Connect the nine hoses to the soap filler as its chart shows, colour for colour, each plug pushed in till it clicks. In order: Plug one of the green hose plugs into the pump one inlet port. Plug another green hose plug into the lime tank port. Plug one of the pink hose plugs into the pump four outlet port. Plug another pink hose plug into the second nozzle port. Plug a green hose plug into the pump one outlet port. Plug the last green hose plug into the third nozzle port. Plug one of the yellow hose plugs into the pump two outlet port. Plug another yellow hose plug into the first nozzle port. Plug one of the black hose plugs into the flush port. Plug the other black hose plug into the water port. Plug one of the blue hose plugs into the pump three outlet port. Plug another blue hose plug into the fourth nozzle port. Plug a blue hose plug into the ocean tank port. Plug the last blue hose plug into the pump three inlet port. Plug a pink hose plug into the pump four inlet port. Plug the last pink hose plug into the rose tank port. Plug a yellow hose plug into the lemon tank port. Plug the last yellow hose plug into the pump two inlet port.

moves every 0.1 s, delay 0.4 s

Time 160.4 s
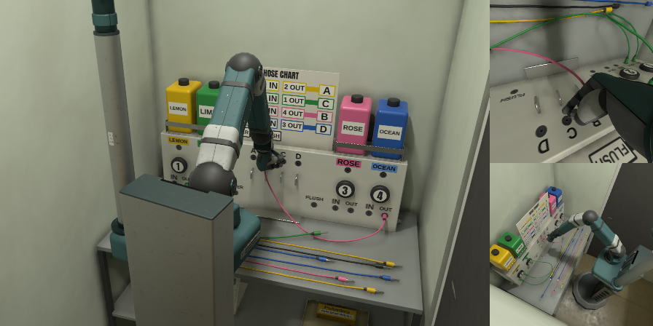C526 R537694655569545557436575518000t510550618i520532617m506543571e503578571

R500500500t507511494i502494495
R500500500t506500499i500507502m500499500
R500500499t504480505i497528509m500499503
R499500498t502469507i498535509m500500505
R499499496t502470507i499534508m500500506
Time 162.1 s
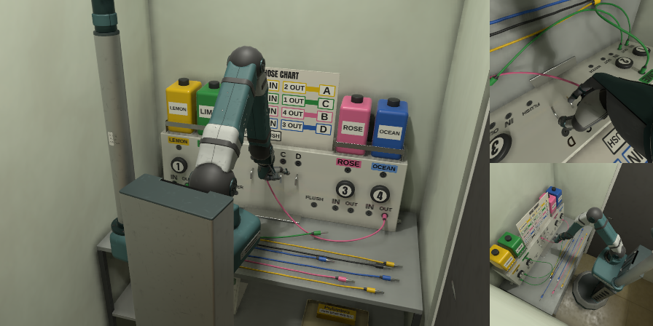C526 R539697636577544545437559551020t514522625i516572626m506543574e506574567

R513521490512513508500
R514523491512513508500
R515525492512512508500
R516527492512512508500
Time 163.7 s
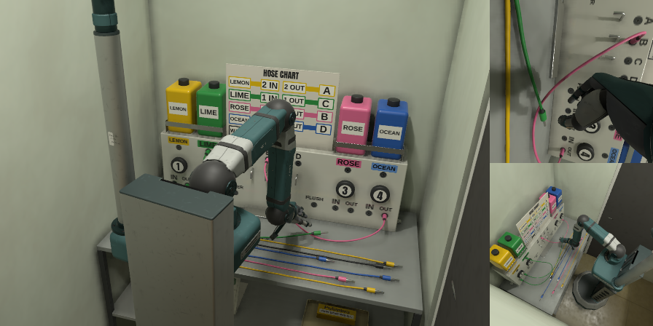C526 R563736622574563523483484597019t515523624i515571626m506543574e530618578

hold
hold
R504505502500501501500t500501500i500498500
R508511503499502502500t501507499i501491498m500500499
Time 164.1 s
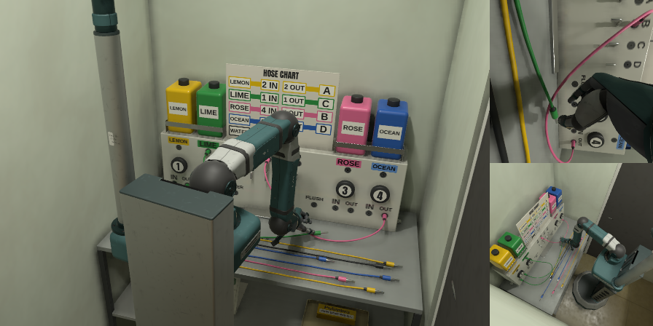C526 R566741622572565524490475596019t515523624i515571626m506543574e531622577

R510515502t500503500i500497500m500501500
R509514502500501501500t501509498i501491498m500500499
R507511502500501500500t500499500i500502500m500500501
R505508502i499502500
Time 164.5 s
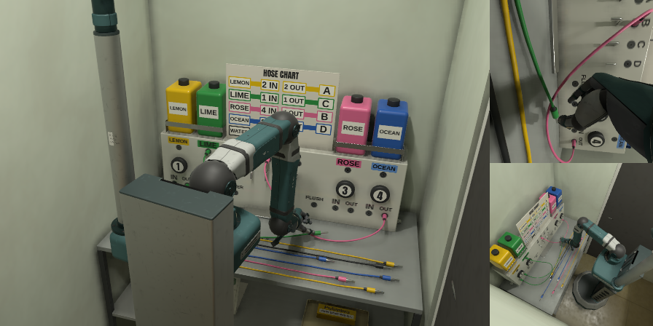C526 R567742622572565523491475597018t515523624i515570626m506543574e532624577

R503505501
hold
hold
hold
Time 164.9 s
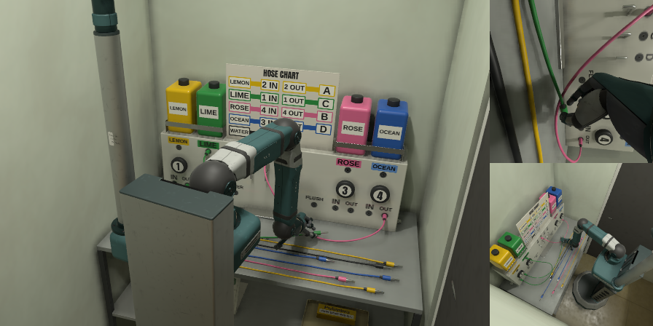C526 R570747623572566521493476597010t516529623i516564625m507543574e533629577

R500500500t500504500i500496500
R501501500
Ri500496500
Rt500503500i501496500
R500500500t500503500i501496500
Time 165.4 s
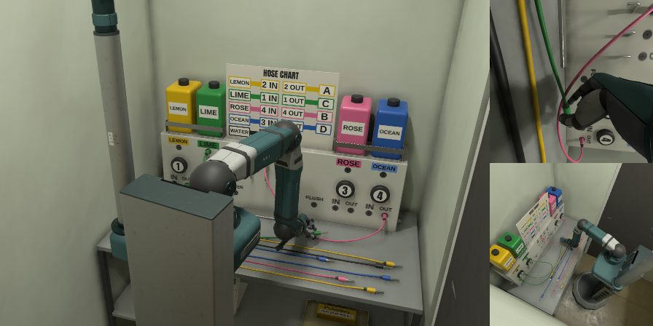C526 R571748623572566521493476597013t515527624i515567625m507543575e533630577

Ri500496500
Rt500503500i500496500
Rt500503499i500496499m500500499
Rt501512496i502488495m500500497
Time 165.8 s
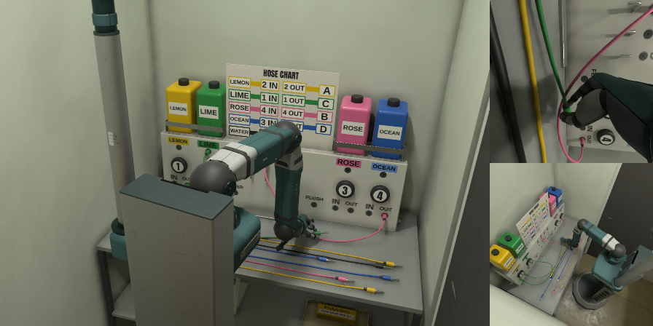C526 R571749623572566521493476597006t516531624i516561625m507543575e533630577

Rt502521492i504479491
Rt502524491i504478490m500500497
Rt502524491i504478490m500500497
Rm500500497
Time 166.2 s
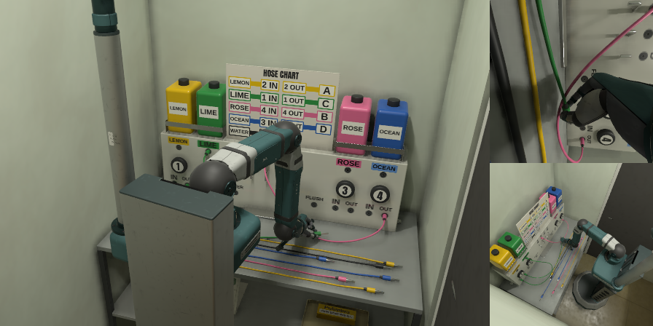C526 R571749623572566521493476597004t516533624i516559625m507543574e533630577

Rm500500497
Rt504523491m500500497
hold
R500497500m500500497
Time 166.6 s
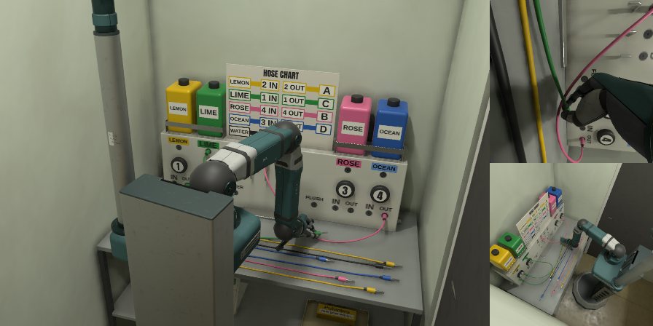C526 R571749623572566521493476597002t514534624i517558625m507543570e533630577

R500488500
R500477501499499499500m500500497
R499467502496498498500
R498463503494496495500
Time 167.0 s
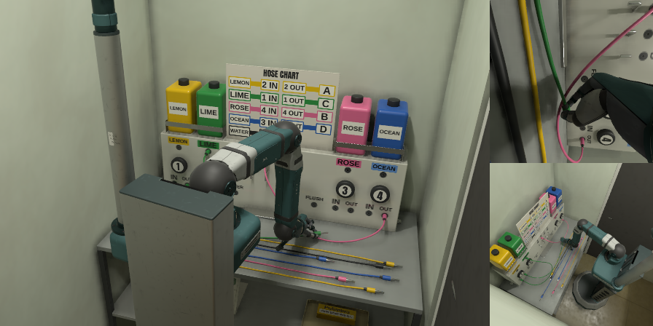C526 R571748623572566521493476597002t515534624i516558625m507544567e533630577

R497462505491493492500m500501499
R496467506488491490500
R495472507487490489500
R493476506487489489500
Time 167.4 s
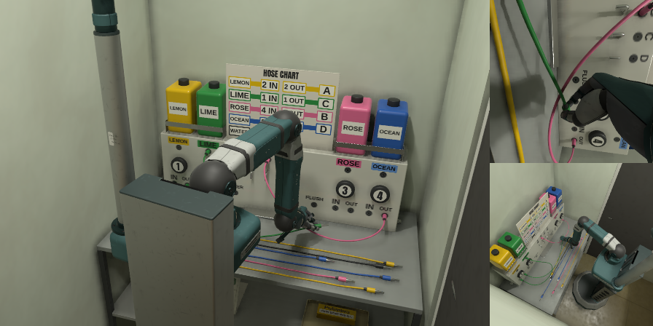C526 R571736624573565521490481598002t515534624i516558625m507544564e532617576

R491476506488489489500
R489475506488489490500
R487472506488489491500
R485469506487488491500
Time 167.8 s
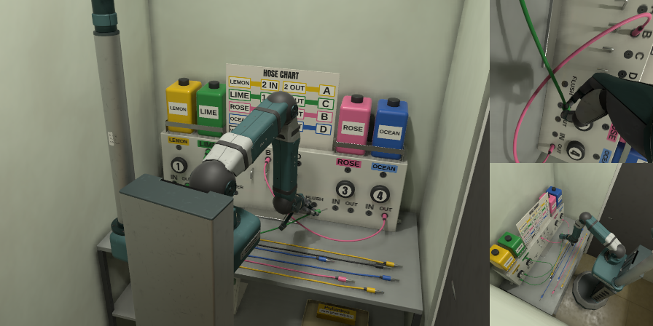C526 R569724626580556521474500597002t515534624i516558625m507545563e528604575

R483468506487487492500
R482468507487487492500
R481470508488487492500
R480472509488487493500
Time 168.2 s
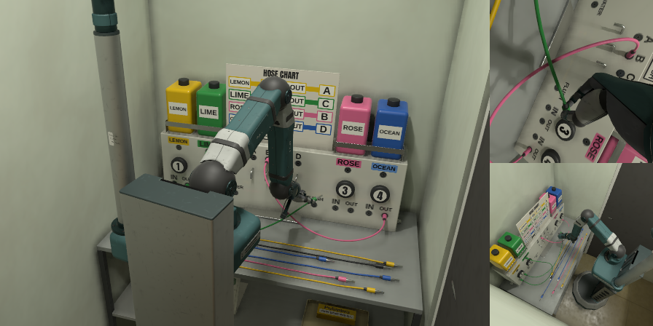C526 R563712629584548526460521589002t515534624i516558625m507545563e522592572

R480476511488486493500
R480480513488486493500
R480484514489486493500
R481487515489486494500
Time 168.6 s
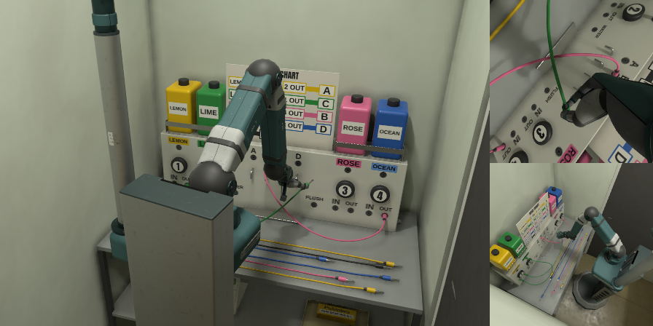C526 R556700632584543533449541575002t516534624i516558625m507545563e514579568

R481491517488485494500
R483494519488485494500
R484499520489485494500
R486503520489486494500
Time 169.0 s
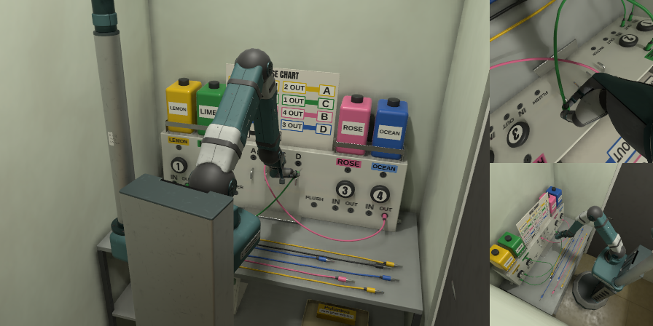C526 R547693638580541543440557556002t516534624i516558625m507545563e508573565

R488507519490487495500
R492509517492490497500
R495510514495493498500
R498509509497496499500
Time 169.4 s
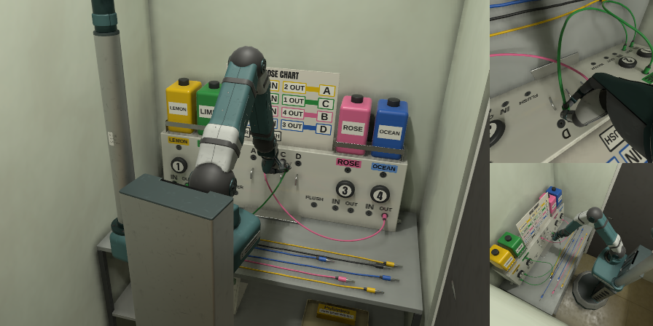C526 R541692646574542553437570532002t516534624i516558625m507545563e504573566

hold
R500502500
hold
R500500500
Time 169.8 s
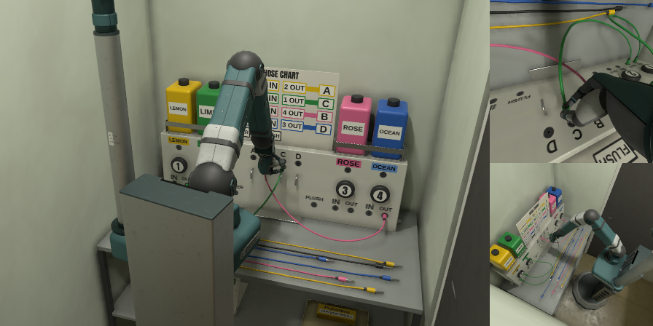C526 R538696652570543557437575519002t516534624i516558625m507545563e504577570

hold
hold
hold
hold
hold
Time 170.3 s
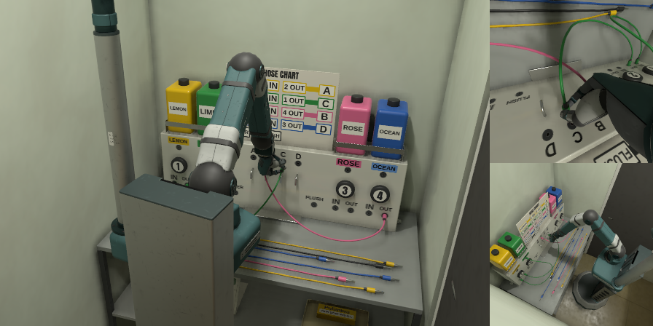C526 R538696652570544557437575519002t516534624i516558625m507545563e504578571

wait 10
Rt501523490
hold
hold
hold
hold
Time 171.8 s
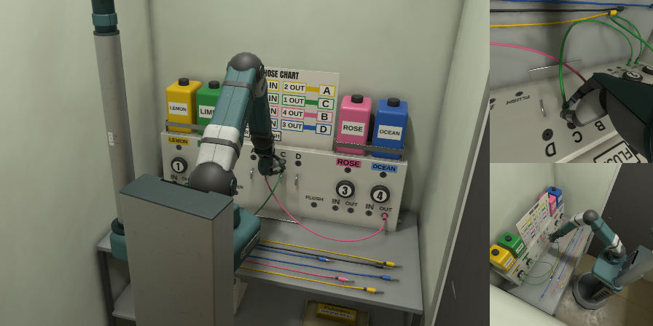C526 R538696652570544557437575519002t517534624i516558625m507545563e504578571

hold
hold
hold
hold
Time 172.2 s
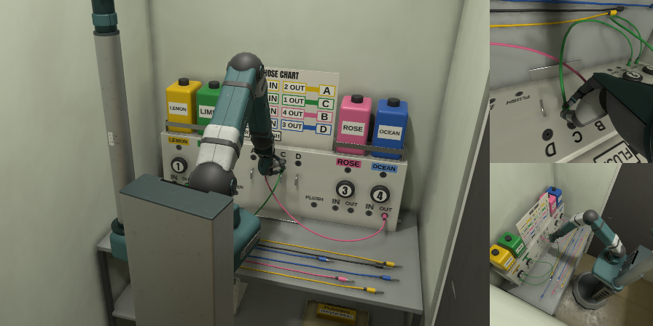C526 R538696652570544557437575519002t517534623i516558625m507545563e504578571

hold
hold
hold
Rt500523491
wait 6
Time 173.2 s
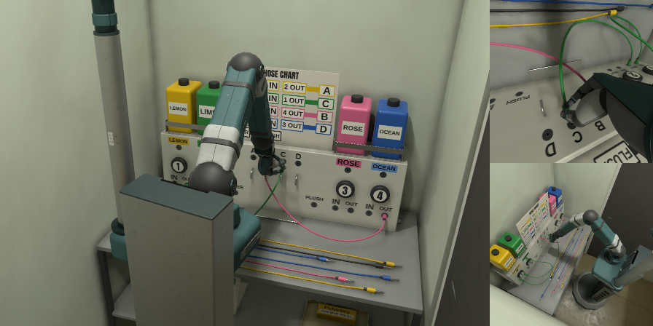C526 R538696652570544557437575519002t516534623i516558625m507545563e504578571

hold
hold
hold
hold
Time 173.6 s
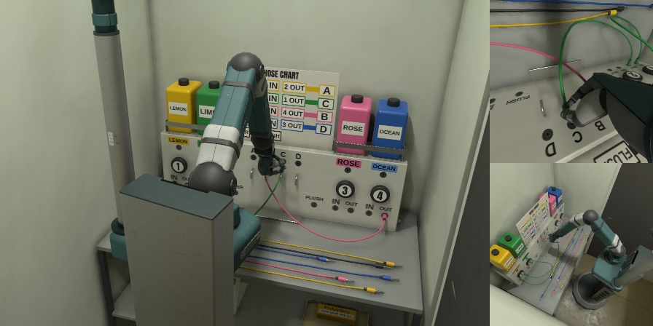C526 R538696652570544557437575519002t516534623i516558625m507545563e504578571

hold
hold
hold
hold
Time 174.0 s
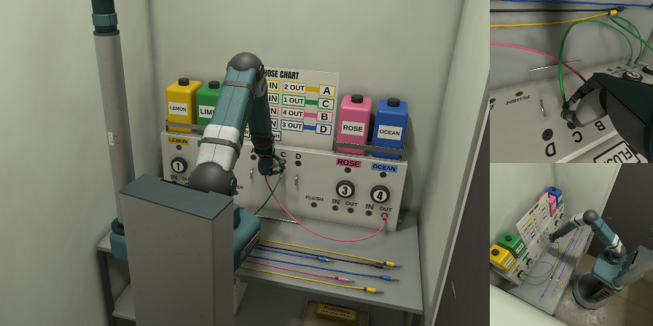C526 R538696652570544557437575519002t515534623i516558625m507545563e504578571

hold
hold
hold
hold
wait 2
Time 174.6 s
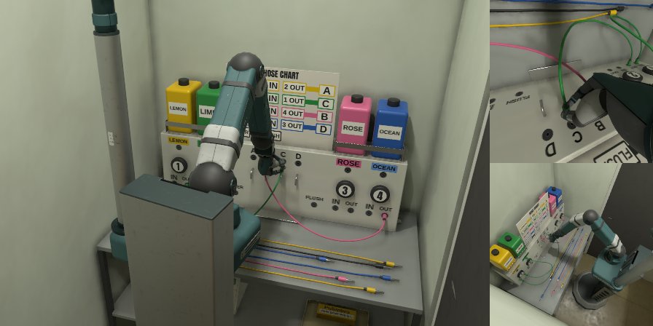C526 R538696652570544557437575519002t515534623i516558625m507545563e504578571

hold
hold
hold
hold
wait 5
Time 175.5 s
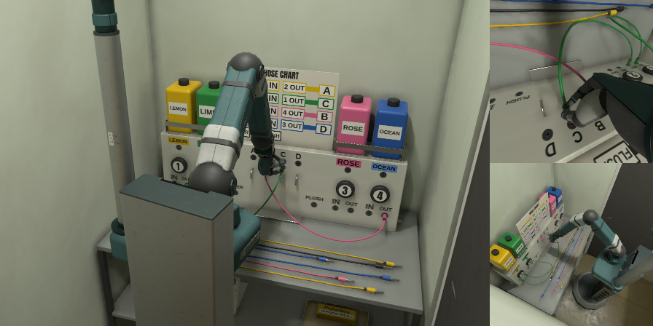C526 R538696652570544557437575519002t515534623i516558625m507545563e504578571

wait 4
R501501499501497497500
R501502497503494494500
R502502496504493492500
R502502497503494493500
R501501498502496495500
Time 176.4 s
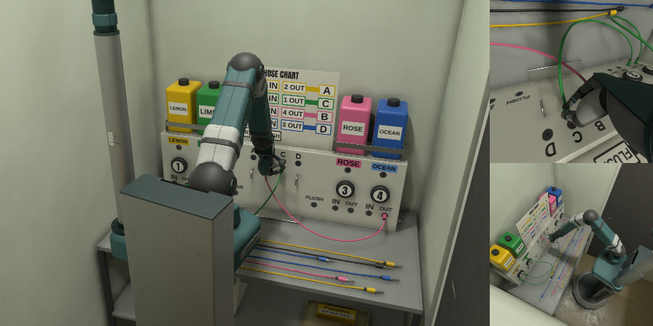C526 R538696652569542558438576519002t515534623i516558625m507545563e504578571

hold
Rt504523491
hold
hold
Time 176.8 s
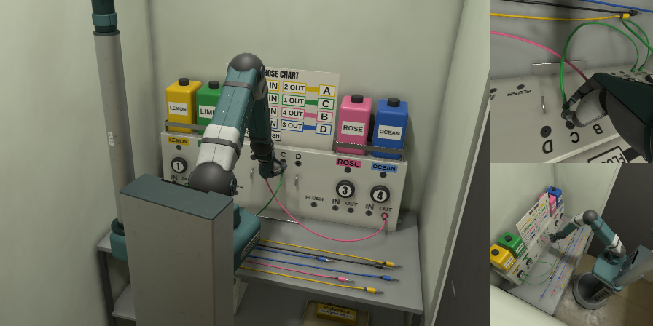C526 R539697651568533566443581517002t515534623i516558625m507545563e504579571

hold
hold
hold
hold
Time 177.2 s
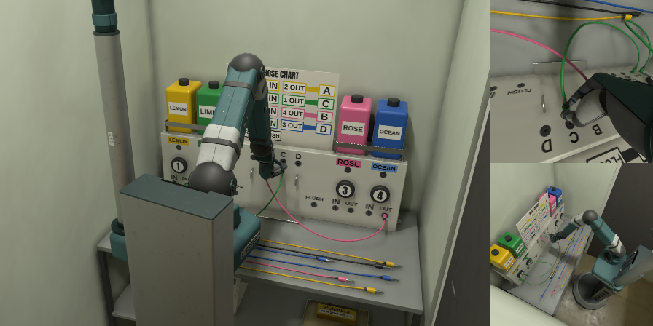C526 R539697651568533566444581517002t516534623i516558625m507545563e504578571

hold
hold
hold
hold
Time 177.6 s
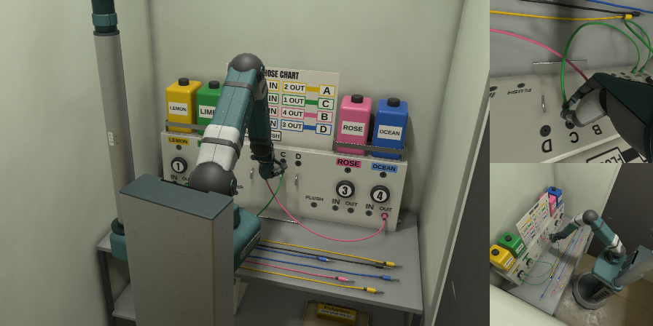C526 R539697651568533566444581517002t516534623i516558625m507545563e504578571

R498498502497502504500t502527488i505474488
R496496505493505507500t502530486i505471486
R495494507492506509500t502532485i506470485
R495494506492506508500i506469484
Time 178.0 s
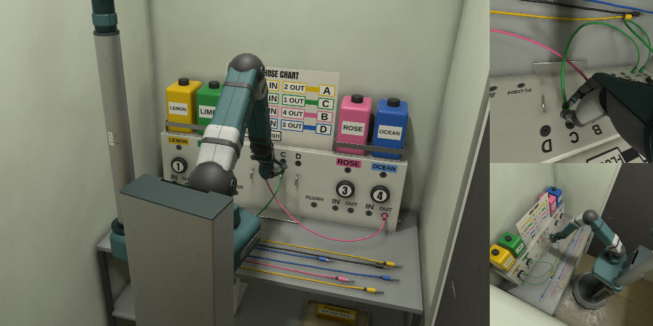C526 R539697651568533566444581517002t517534623i516558625m507545563e504578571

R497496504495504506500
hold
hold
R499500500500500500500
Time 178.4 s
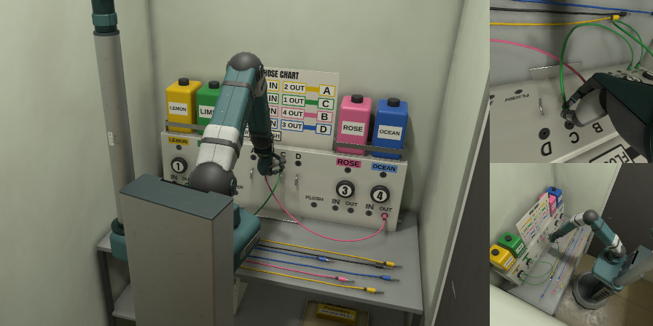C526 R537695653568546557437576514002t516535623i516559625m507545563e503577570

hold
hold
hold
hold
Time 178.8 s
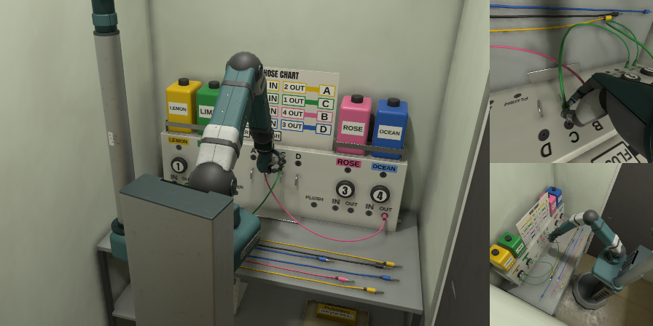C526 R537695653568548555435575514002t516535623i516559625m507545563e503577570

hold
hold
hold
hold
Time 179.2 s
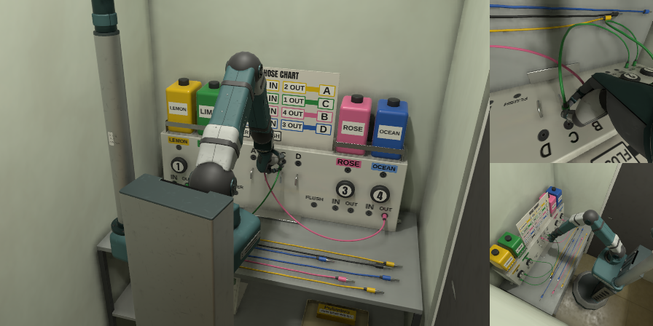C526 R537695653568548555435575514002t515535623i516559625m507545563e503577570

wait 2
R502499501
R503499503
R503499504
R502500505
R502500505
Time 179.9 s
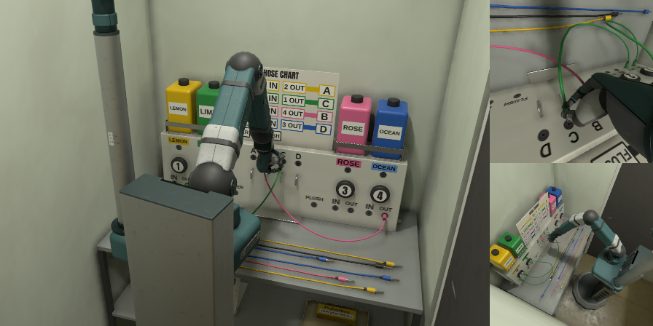C526 R537695653568548555435575514002t515535623i516559625m507545563e503577570

R501500505
R500499505
R499498505
hold
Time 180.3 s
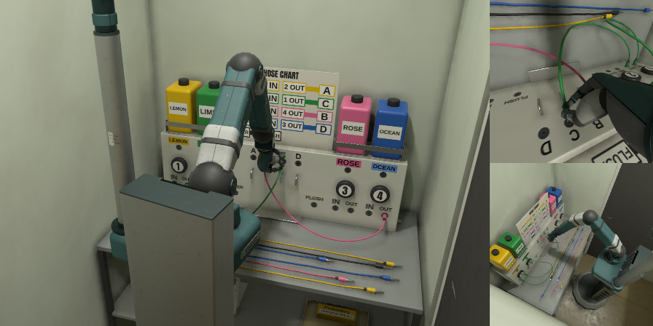C526 R538695655568548555436575514002t515535623i516559625m507545563e503578571

hold
hold
hold
R500499502
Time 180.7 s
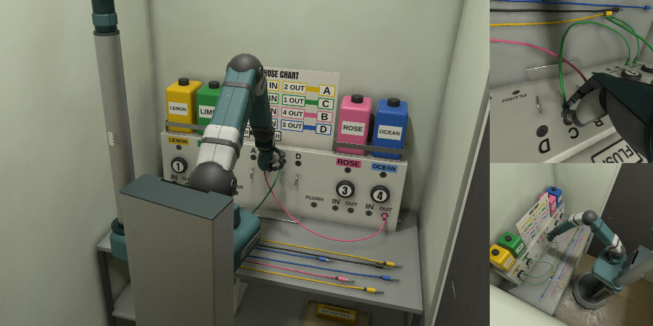C526 R538694657568548555435575514002t515535623i516559625m507545563e503579572

R501499505
R502499506t505531485
R502499507
R502499508
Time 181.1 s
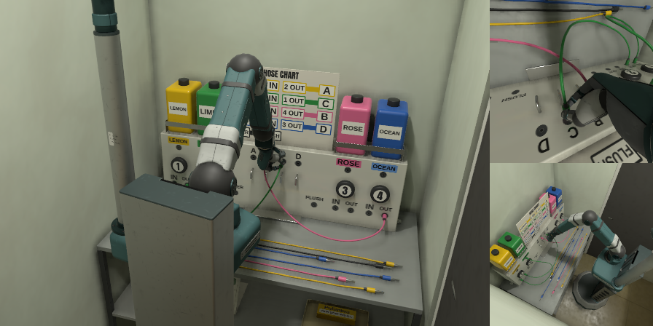C526 R538694657568549555435575514002t515535623i516559625m507545563e503579572

R503499508
hold
hold
hold
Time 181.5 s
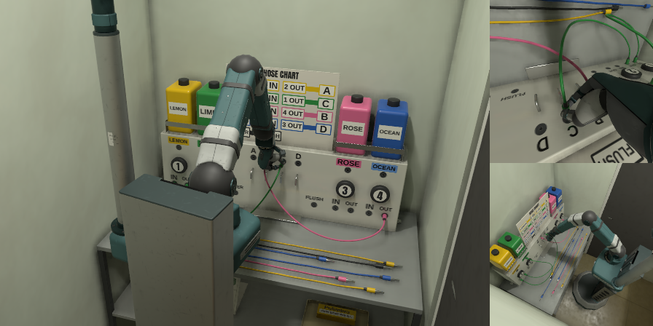C526 R538694659568549555435575514001t516535623i516559625m507545563e503580573

R501499503
hold
hold
R501499501t502528488i505471486
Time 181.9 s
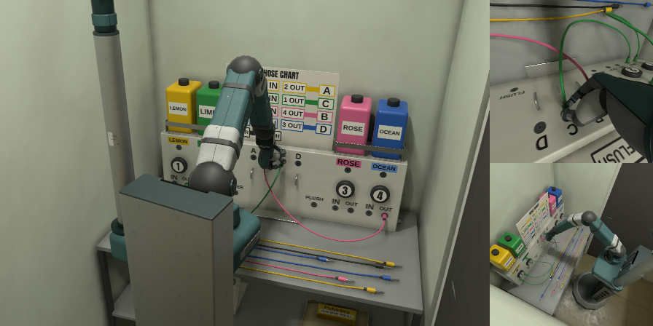C526 R538694660568549555435575513001t516535623i516559625m507545563e503581573

R501499500t501513496i502486495
R501499499t500499500i500501500
R500499499501499499500t500498500i500502500
R500501498503497497500t501496500i500504500
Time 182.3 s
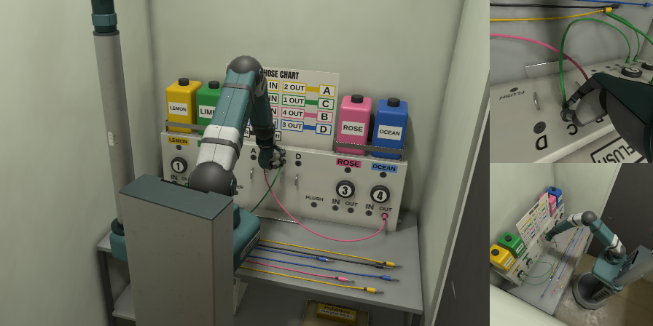C526 R538694660568549555435575513001t516535623i516559625m507545563e503581573

R501503497506494494500
R501504496508493492500t500497500
R500503496508493491500
R500502497505495494500t499498500m500499503
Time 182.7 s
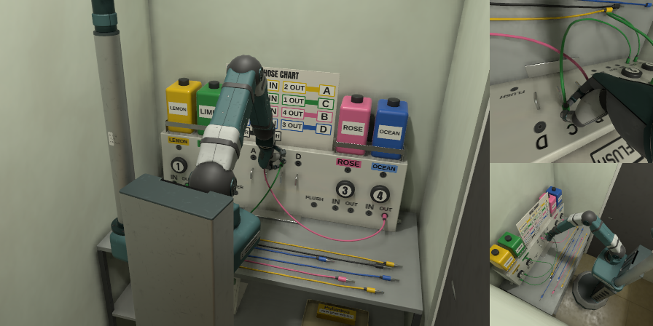C526 R538694659568547557436576514006t516533624i516562626m507545563e503580573

Ri499501500m500500506
Rm500500506
Rt499499501i499501500m499500504
Rm499500502
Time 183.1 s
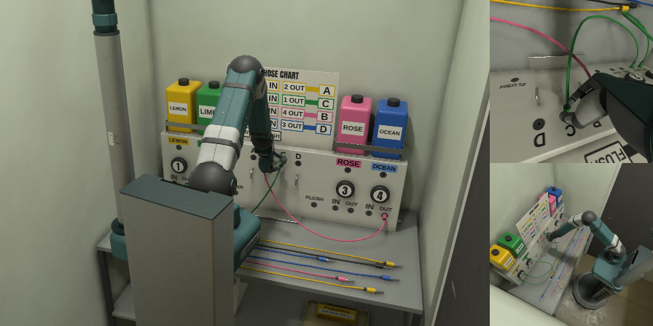C526 R538695658566533567443581516009t516530624i516564625m507544564e504580573

Rm499500503
Rm500500504
Rt500505500i500495500m500500505
R501500500m500500503
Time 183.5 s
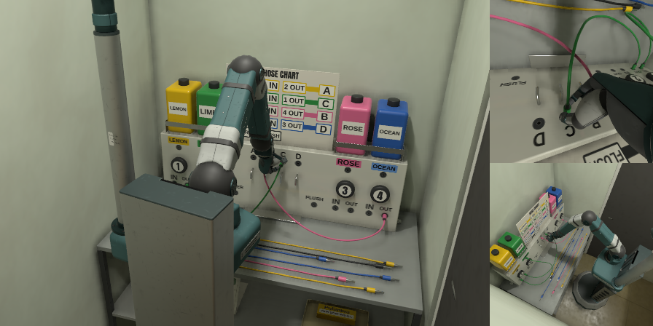C526 R538695658566533567443581516011t515528624i515565626m506544570e504580573

R501501500t500505500i501494500
Rt500505500i500499500
R501500500t500501500i500498500
Rt501513496i502485495m500500499
R501500501t503528488i506470487m500500497
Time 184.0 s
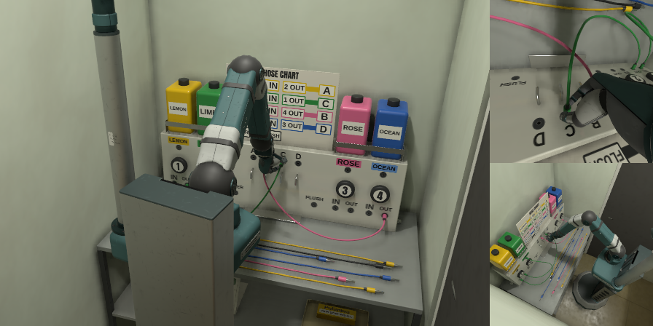C526 R539695658566533567443581516006t515532625i515562626m506543574e504581573

R501499502t505539479i509460477
R502497503m500500497
R503497505m500500497
R505498506501501500500m500500497
R507499507t505537480m500500497
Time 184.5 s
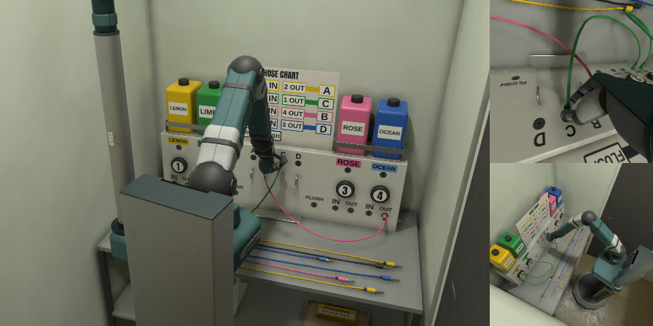C526 R539695659566533567443581516001t516535624i516559626m506544573e504581573

R507498508
R504496510t505537480i509460477m500500497
R503495511
R505497511
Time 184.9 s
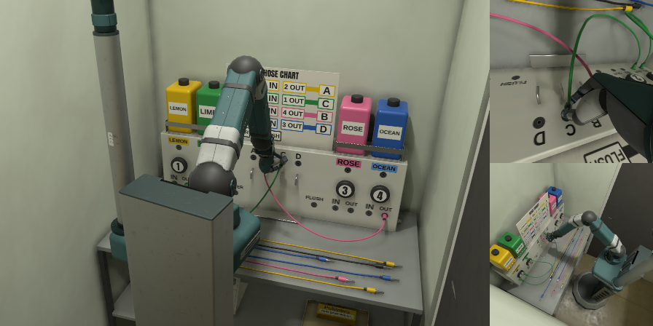C526 R539695659567534566443581516000t516536624i516560626m506544569e504581573

R506498510m500500497
hold
hold
Rm500501498
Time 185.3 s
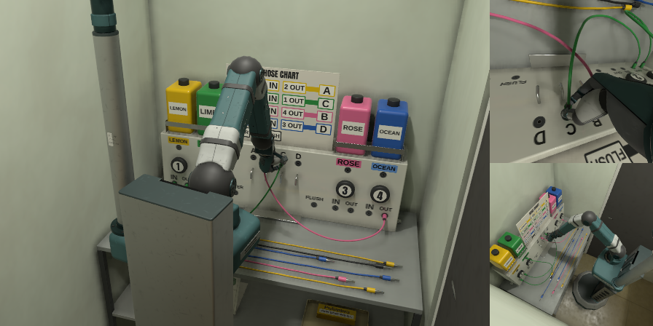C526 R539695659567534566443581516000t517537624i516560626m506544566e504581573

hold
hold
R504498506
R503498509
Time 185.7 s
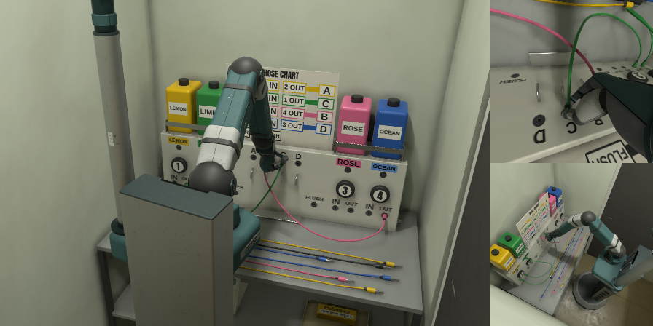C526 R540695661567534566443581516000t516537624i516560626m506544564e504582574

R503498510
R504499509
R504499509
hold
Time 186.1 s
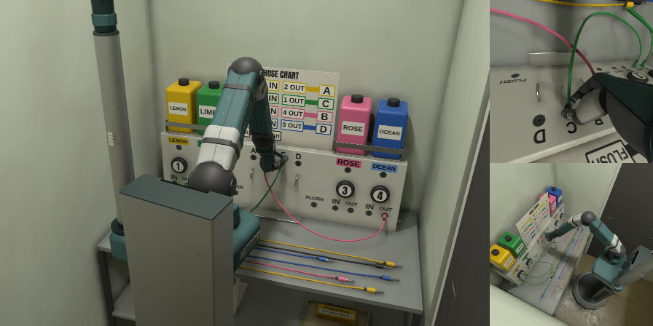C526 R540695661567534566443581516001t516537624i516560626m506545562e504582574

hold
hold
R502499503t504536481i508461478
R501499499t502526488i505471486m500499503
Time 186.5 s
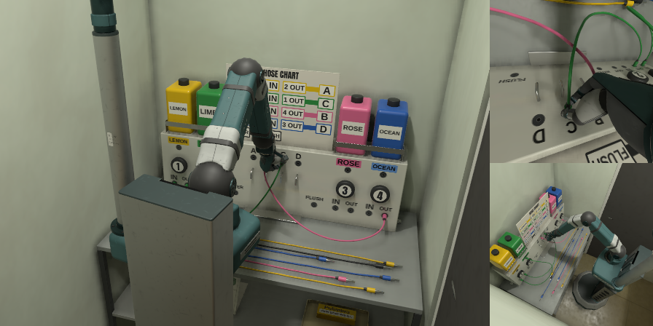C526 R540695662567534566443581516001t516537624i516560626m506545562e504583574

R500499498t500505497i501492496m500499504
R500498498t499491500i499506499m500499510
R498495494t500489501i499508500m500499507
R495492490500499500500t500489501i499508500m500500505
R493490487t500495501m500500504
R494490488t500499500i500501500m500500503
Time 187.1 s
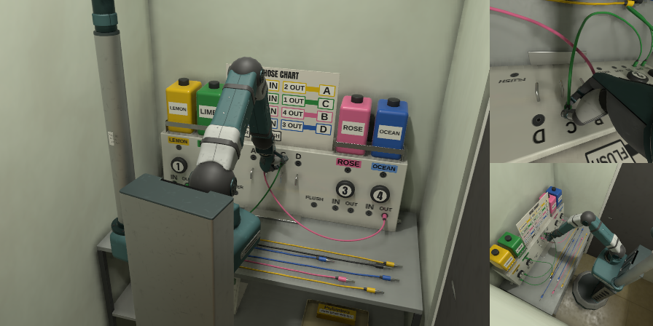C526 R540695662567533567443581517002t515535624i516561625m506544565e504582574

R497494492t500501500i500499500
Ri500498500
hold
hold
